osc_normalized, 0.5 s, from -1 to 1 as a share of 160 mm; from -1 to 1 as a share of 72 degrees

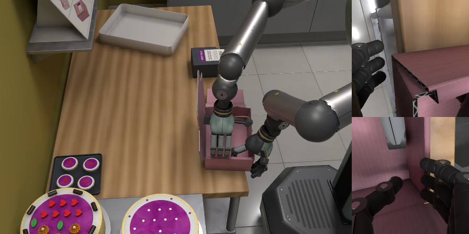R 564 166 912, 3 18 -98, 12 98 18, 23, tips 0 -19 145, 23 21 149, 0 21 149, -23 20 148. L 478 179 823, 41 10 -91, 91 -17 39, 65, tips 0 42 145, 23 -41 147, 0 -41 147, -23 -40 146. Base. Camera 736 1036 1992, -2 -69 -73, -100 5 -2

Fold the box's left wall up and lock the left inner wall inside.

[-0.038, -0.025, -0.008, -0.039, 0.000, -0.008, 0.64, 0.000, 0.000, 0.000, 0.000, -0.015, -0.006, 0.000, -0.017, -0.009, 0.000, -0.010, -0.006, 0.000, 0.000, 0.000, 0.000, 0.000, 0.000, 0.01, 0.000, 0.000, 0.000, 0.000, 0.000, 0.000, 0.000, 0.000, 0.000, 0.000, 0.000, 0.000, 0.000, 0.000, 0.000]
